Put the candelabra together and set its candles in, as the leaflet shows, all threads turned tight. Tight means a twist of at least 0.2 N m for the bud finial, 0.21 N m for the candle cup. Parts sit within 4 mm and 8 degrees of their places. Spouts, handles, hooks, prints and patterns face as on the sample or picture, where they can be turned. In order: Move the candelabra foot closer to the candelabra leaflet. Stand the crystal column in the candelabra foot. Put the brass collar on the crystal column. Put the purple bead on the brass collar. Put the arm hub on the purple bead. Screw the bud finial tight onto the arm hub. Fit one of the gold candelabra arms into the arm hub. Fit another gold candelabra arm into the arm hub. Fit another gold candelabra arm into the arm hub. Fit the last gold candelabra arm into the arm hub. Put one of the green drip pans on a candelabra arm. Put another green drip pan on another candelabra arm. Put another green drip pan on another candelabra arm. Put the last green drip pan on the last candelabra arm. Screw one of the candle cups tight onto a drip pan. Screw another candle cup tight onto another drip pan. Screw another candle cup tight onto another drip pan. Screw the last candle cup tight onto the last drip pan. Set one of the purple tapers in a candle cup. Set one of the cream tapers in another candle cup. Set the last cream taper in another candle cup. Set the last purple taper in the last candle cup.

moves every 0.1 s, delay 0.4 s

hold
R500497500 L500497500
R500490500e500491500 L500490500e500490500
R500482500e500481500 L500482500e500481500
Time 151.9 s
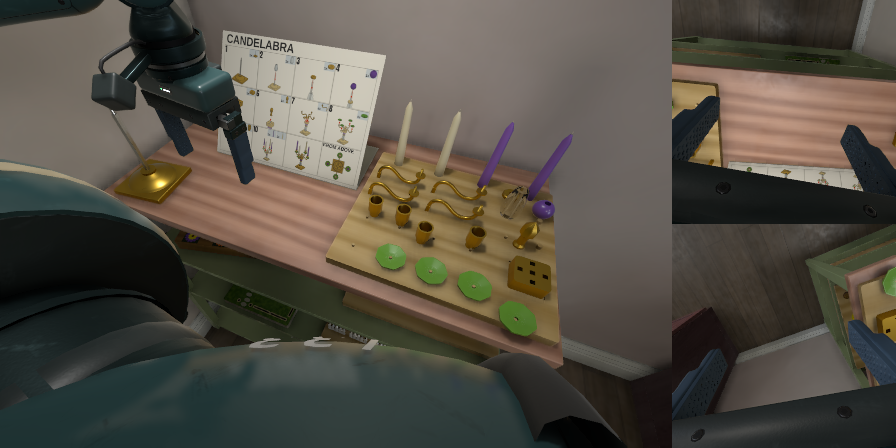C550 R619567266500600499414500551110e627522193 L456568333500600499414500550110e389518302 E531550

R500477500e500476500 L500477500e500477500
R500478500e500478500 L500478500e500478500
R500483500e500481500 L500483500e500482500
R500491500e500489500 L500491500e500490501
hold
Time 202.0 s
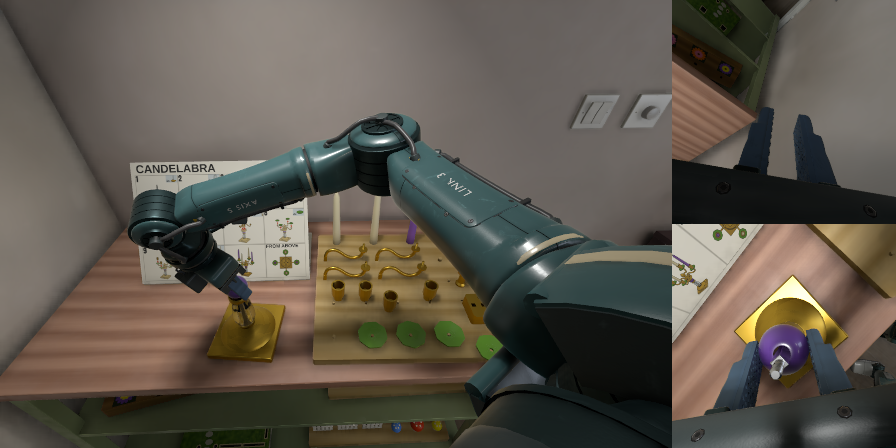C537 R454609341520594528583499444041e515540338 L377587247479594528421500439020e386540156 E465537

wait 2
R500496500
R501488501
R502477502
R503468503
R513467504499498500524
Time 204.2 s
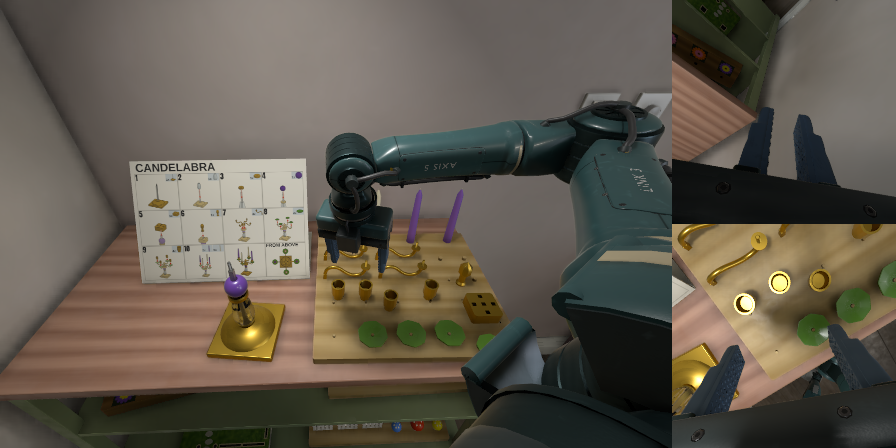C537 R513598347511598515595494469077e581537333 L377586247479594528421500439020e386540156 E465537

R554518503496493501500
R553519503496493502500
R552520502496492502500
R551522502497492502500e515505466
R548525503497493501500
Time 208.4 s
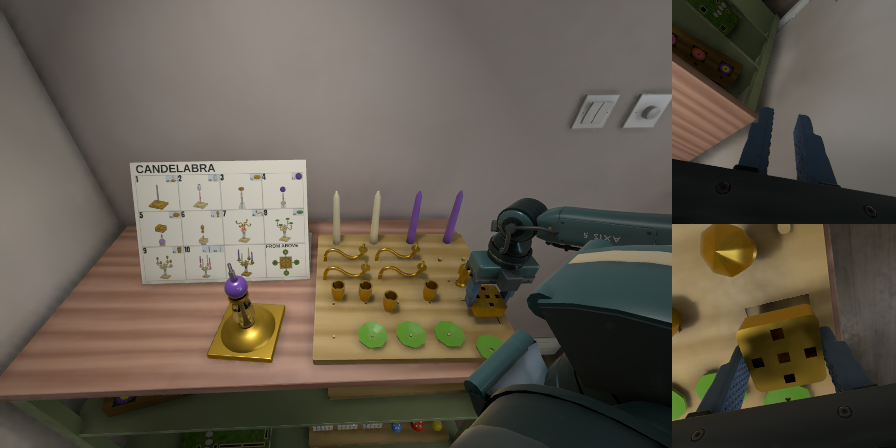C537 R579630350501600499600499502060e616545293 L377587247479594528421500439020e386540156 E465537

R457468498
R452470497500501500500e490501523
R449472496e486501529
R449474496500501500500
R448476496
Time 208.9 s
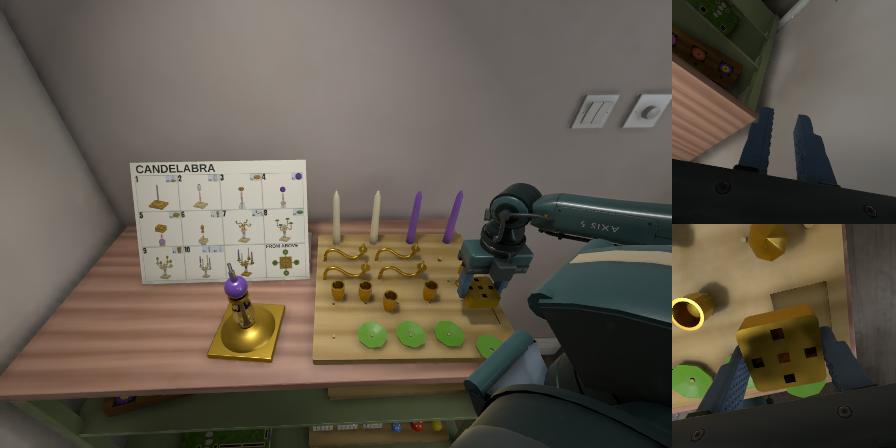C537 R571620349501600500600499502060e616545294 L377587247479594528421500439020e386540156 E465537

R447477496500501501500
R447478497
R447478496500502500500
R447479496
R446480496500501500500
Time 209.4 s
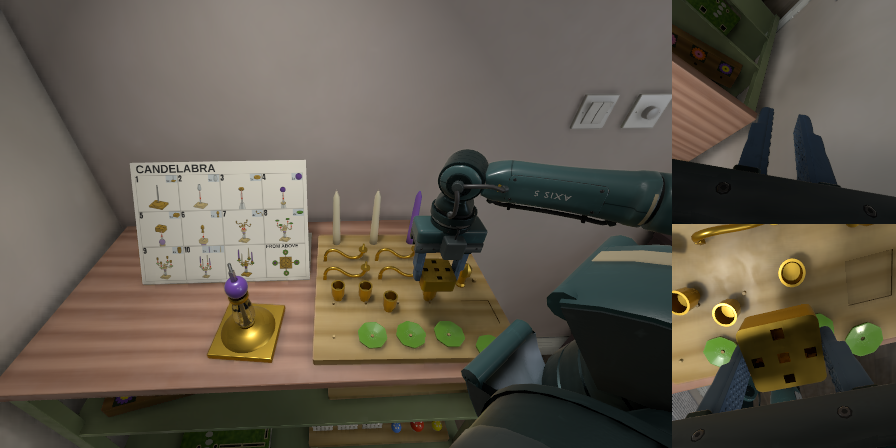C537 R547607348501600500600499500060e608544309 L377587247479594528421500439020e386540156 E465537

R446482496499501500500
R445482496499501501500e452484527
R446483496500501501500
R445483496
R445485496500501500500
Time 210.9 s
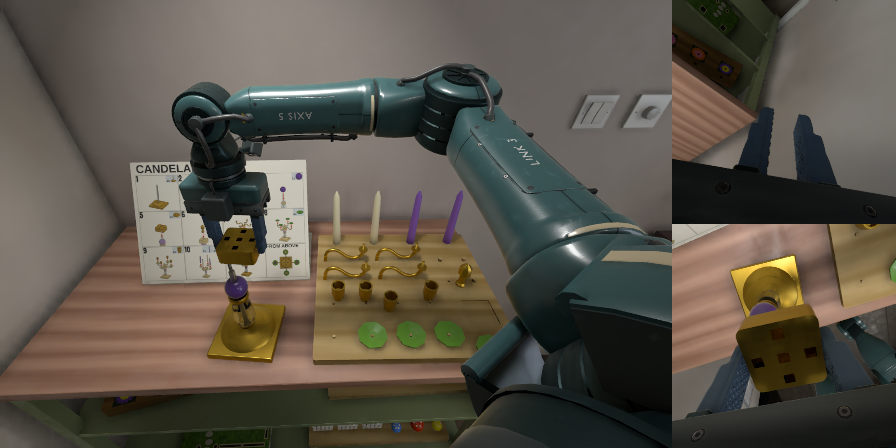C537 R458584341501600499600499493060e532528341 L377587247479594528421500439020e386540156 E465537

R500500500
hold
R501503500501501500500
R501506500
R501508500
R500509500
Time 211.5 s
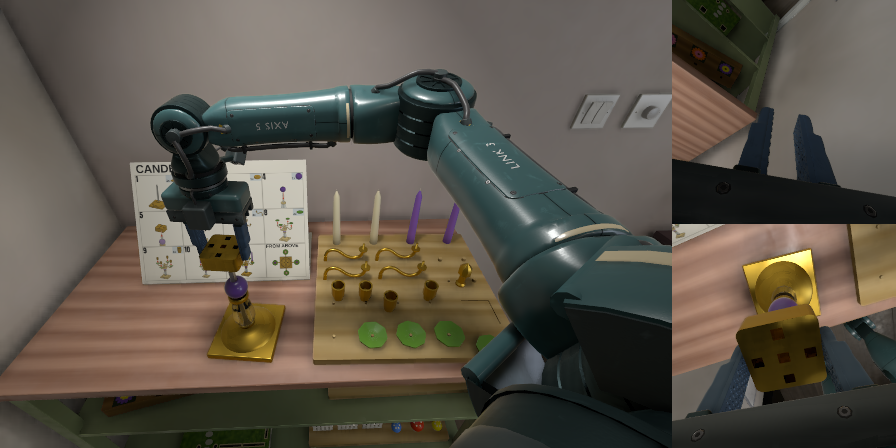C537 R454587341501600500600499494060e528529341 L377587247479594528421500439020e386540156 E465537

R500509500
R500508500
R500508500
R500508500
R500507500
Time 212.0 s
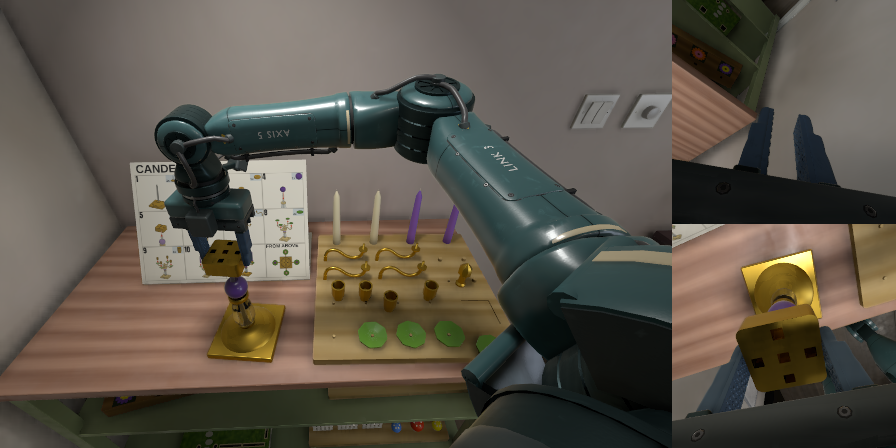C537 R454590341501600500600499493060e528530341 L377587247479594528421500439020e386540156 E465537

R500505500
hold
hold
hold
hold
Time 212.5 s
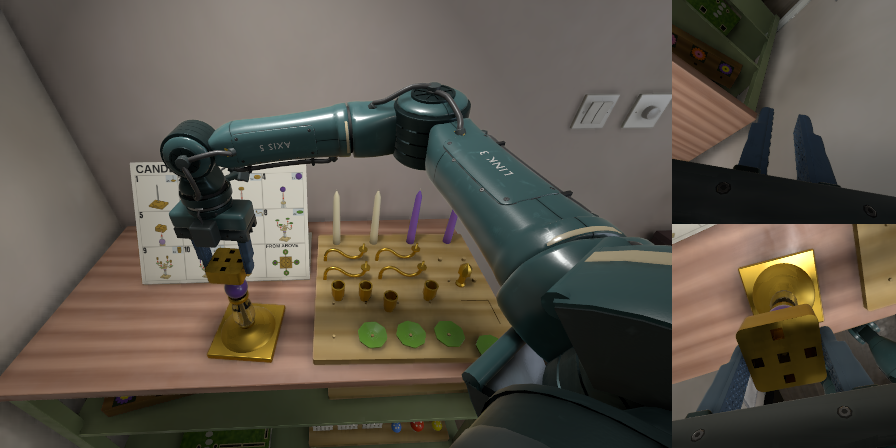C537 R454595341501600500600499493060e528532341 L377587247479594528421500439020e386540156 E465537

R500503500
R500506500
R500508500
R500508500
R500507500
R500504500
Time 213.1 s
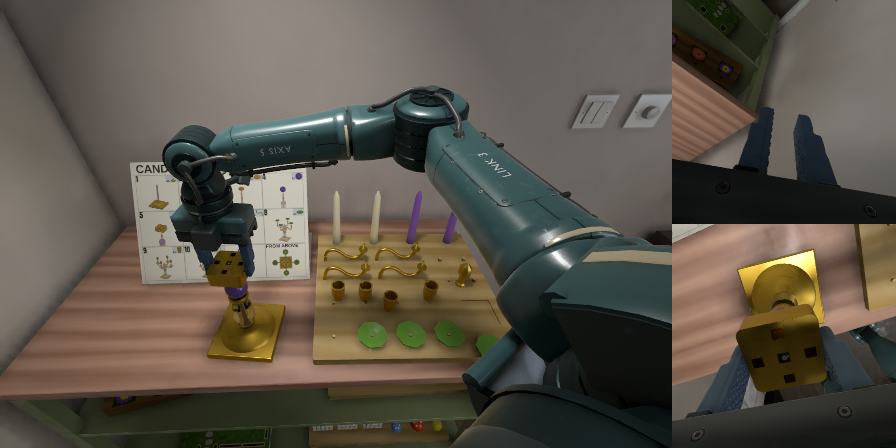C537 R454597341501600500600499493060e528533341 L377587247479594528421500439020e386540156 E465537

R500502500
hold
hold
R500501500500500500512
hold
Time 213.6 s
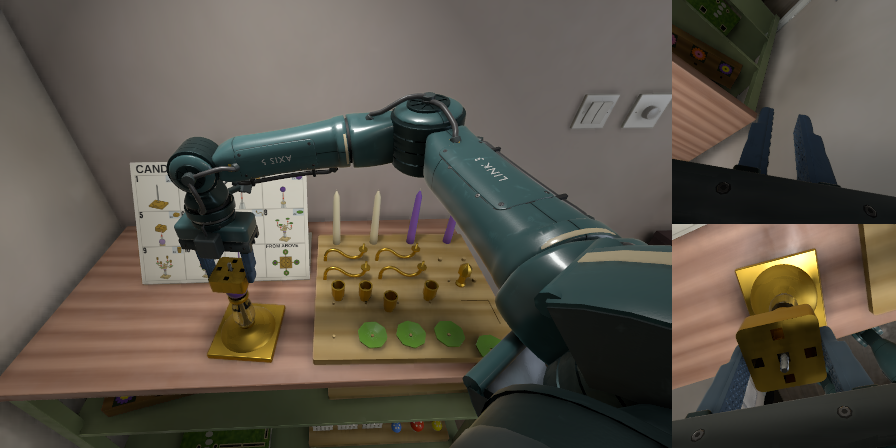C537 R454600340501600500600499493060e527535341 L377587247479594528421500439020e386540156 E465537

hold
hold
R501497502 L502501503500500500534
R501490505 L507504508501499499500
R502481510 L515510518504495495500
R505473515500499500500 L524516528508489490500
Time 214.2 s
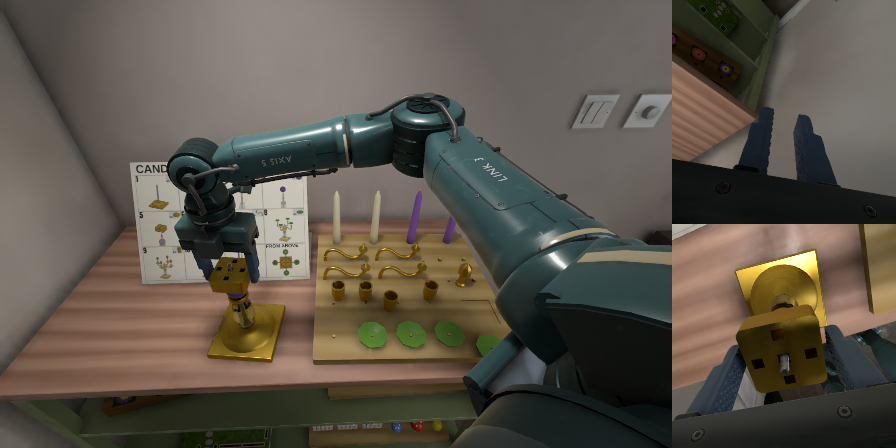C537 R454600341501600500600499493072e527535341 L377587247479594528421500439020e386540156 E465537

R514473517500494500472 L529518535510485486500
R528480517500487500500 L531519538512483483500
R538489514500482500500 L531519537512482480500
R540495512500481500500 L530517535511482479500
R540498510500481500500 L529516533510482479500
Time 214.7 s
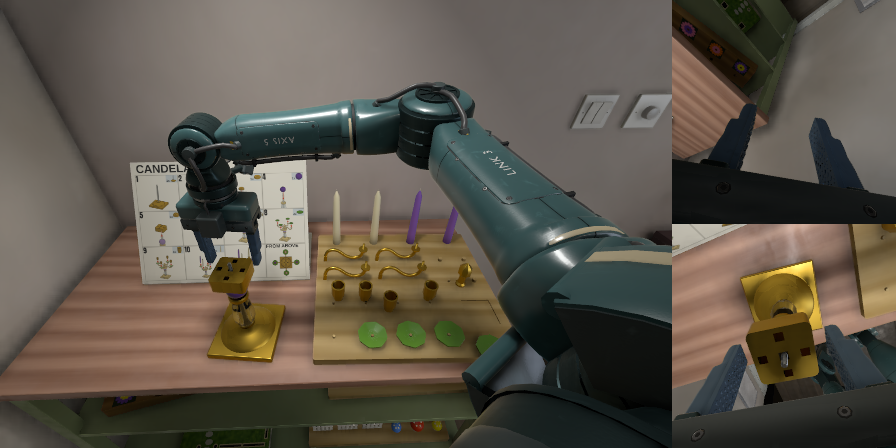C537 R456592345501600500600499494071e529532341 L385591256485593533428512432053e383547162 E465537

R540501510500481500500 L528516533509482478500
R540502509500481500500 L527515532508483477500
R540504509500481499500e536502494 L527515532507483476500
R540504508500481499500e536502492 L527514531505484476500
R539504508500481500500e534505491 L526514531504485476500
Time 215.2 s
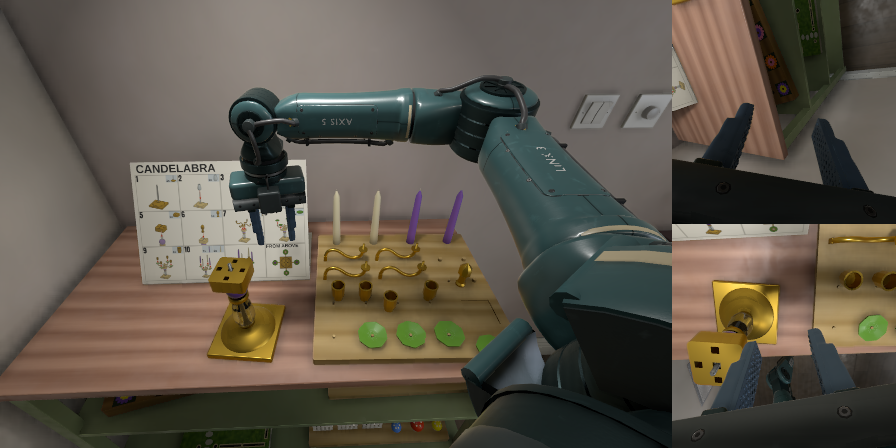C537 R475587352500600501596499526044e547531342 L401601275505587549464547419054e380563174 E465537

R540505508500481500500e535506489 L527514531504485475500
R540506508500481499500 L527514531503486474500
R540507507500481499500 L527514531502487474500
R540507507499481500500 L526514531501488473500
R540508507499481500500 L527514532500489473500
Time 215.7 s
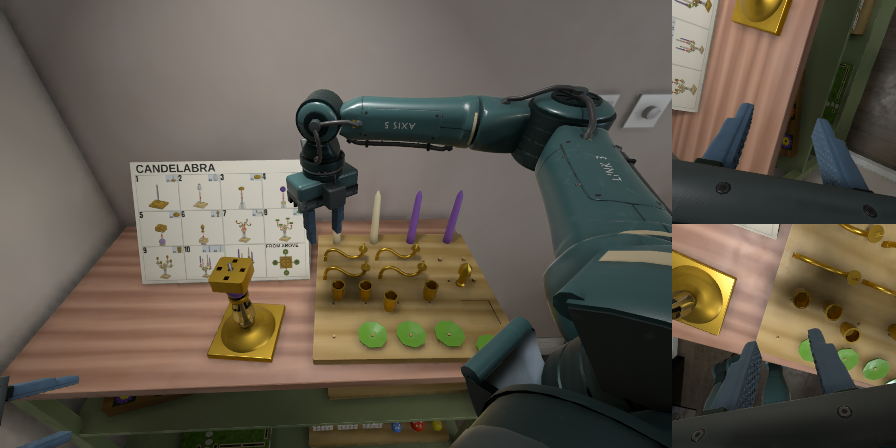C537 R496589357500600501582499558044e567533339 L415608292524575562513560421054e384579184 E465537

R540508507500481500500 L527514532499490473500
R540509507500480499500 L528515533498491472500
R540509507500481499500 L529515534498492472500
R540510507500481500500 L530515535497493473500
R540510506500481500500 L530515535497494475500
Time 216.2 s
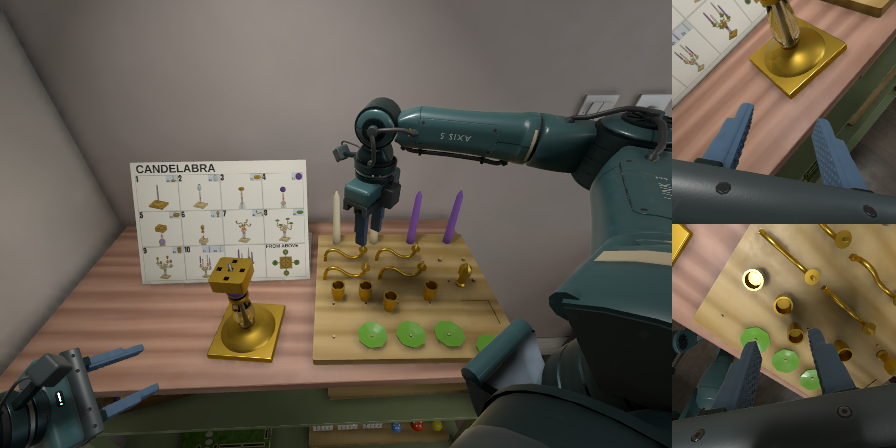C537 R518593361500600500557500582044e584537332 L430615309543557570557544430054e394595195 E465537

R540511506500481500500 L526514531497496481500
R539511507500481500500 L518510522498498490500
R539513506500481500500 L510506513499499496500
R540514506500481499500
R540515506500481499500
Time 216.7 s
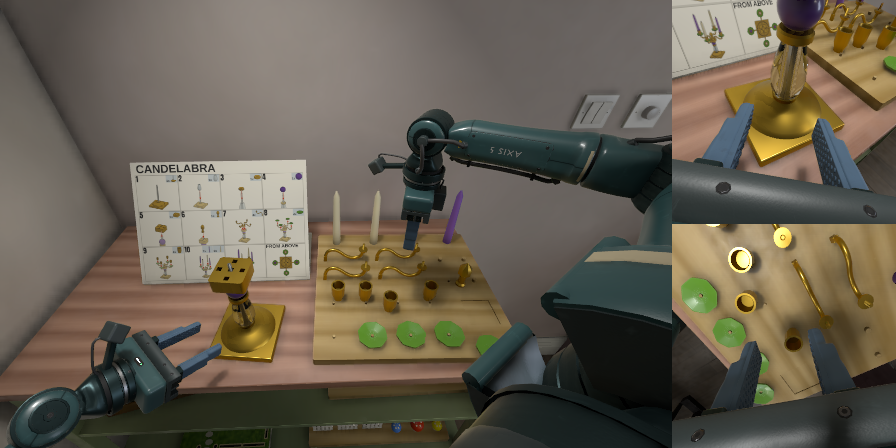C537 R537598364501600500528500596044e598541321 L444622326556538574577509437054e410607209 E465537

R540516506500480500500
R538519506500481500500e508504486
R537523506500482500500e506504489
R529523505500486500500e503503493
R517519503500492500500e502501497
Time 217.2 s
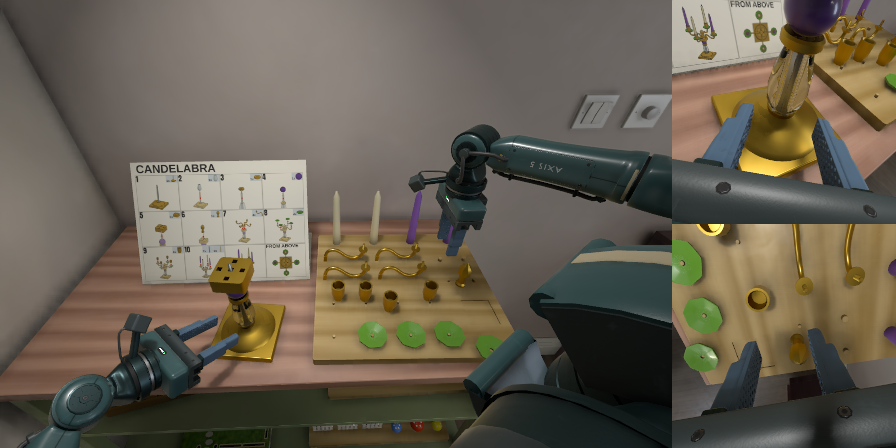C537 R560605367501600499490501600044e606543311 L449625332558534574579500438054e415608215 E465537

R507513501501496500500 L500500500
hold
hold
hold
L504502505
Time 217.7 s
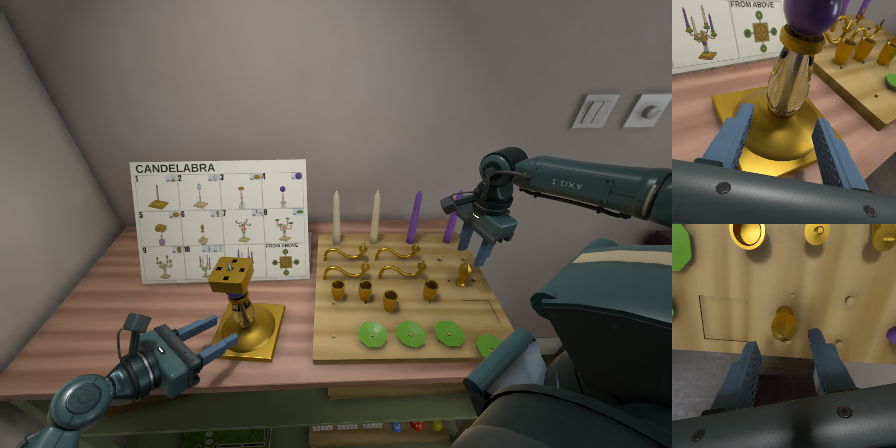C537 R574616370500600499467501594044e609544307 L449625332558534574579501438054e415608215 E465537

L508505510
L512507515501500500500
R500502500 L513508517
R499507500 L513508516
R499514500499501499500 L510508513
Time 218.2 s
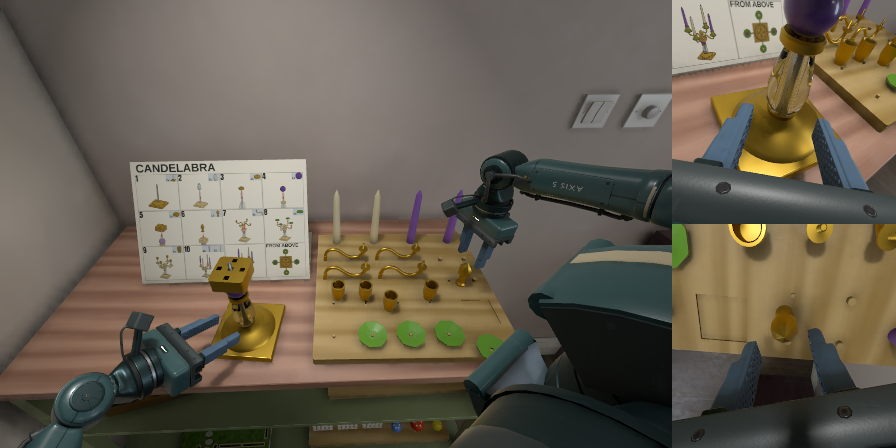C537 R575616370500600500466500594044e610544306 L450625333558534574579501438054e415608216 E465537

R500520500 L506508508
R500523500 L502507503
R500521500 L501506500
R500517500 L500506500
R500510500 L500506500499500500500
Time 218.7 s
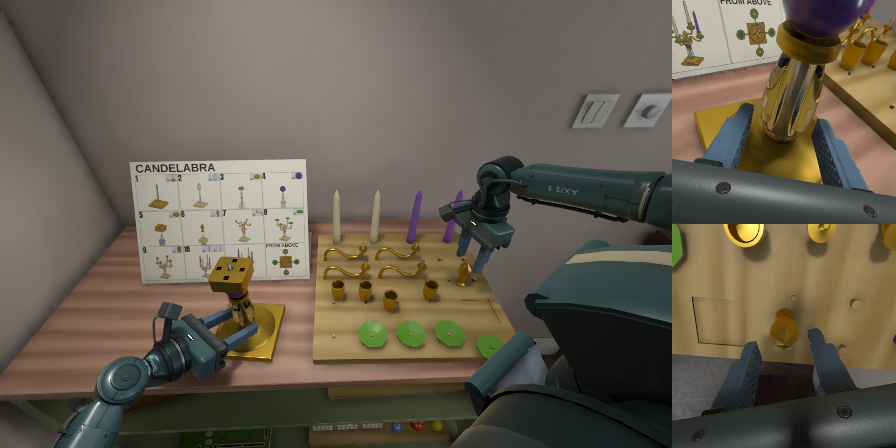C537 R574621370501600499467501594044e609544307 L456629341558533574579501438054e421609224 E465537

R500504500
hold
R500500501500500500460
R500500501500500500460
R500500501500500500460
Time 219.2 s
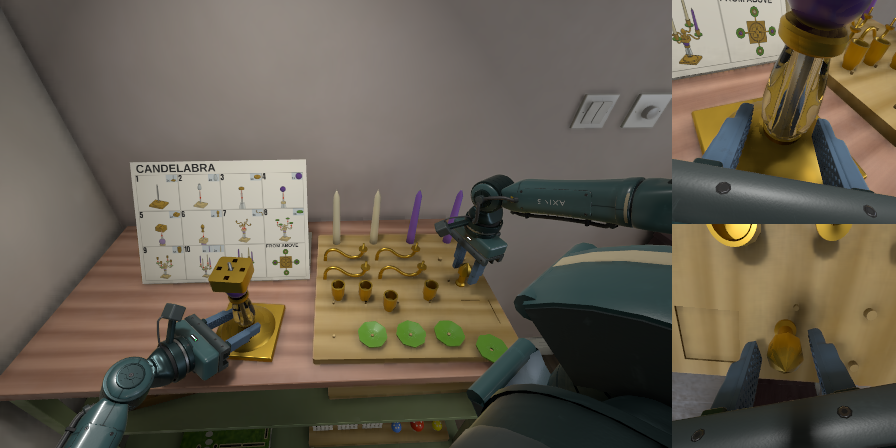C537 R574629370501600499467501594044e607544311 L457630342558532575579501438055e422609225 E465537

hold
hold
hold
R500499500
R500494500
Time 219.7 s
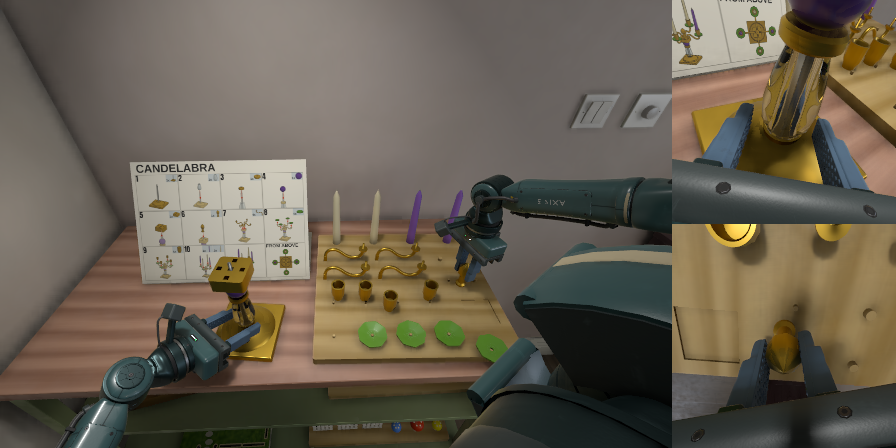C537 R574629370501600499467501594026e607544311 L457630342558532575579501438055e422609225 E465537

R500487501
R499484501
R499484501
R500490501
hold
R500501500
hold
